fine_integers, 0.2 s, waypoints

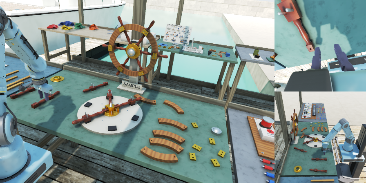R 443 183 75, 0 -1 -100, -12 -99 1, 34. Base. Camera -250 -608 651, 84 26 -48, 34 -94 8
44251,18255,7470,31294,-1815,-48,3416,0,0,0

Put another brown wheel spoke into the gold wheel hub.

43187,22724,7073,31361,-1104,91,3416,2,15,0
